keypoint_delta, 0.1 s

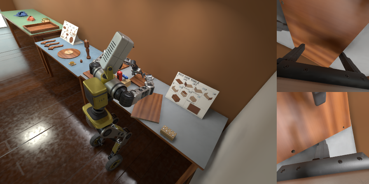R 221 1023 1310, 14 83 55, 60 -51 62, 0. L 99 986 1403, 39 89 22, -80 22 55, 110. Base. Camera 1780, 6 66 75, 100 -9 0

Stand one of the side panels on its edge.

R506501494483493512485494511 L513469490499498503498502500 B500500500
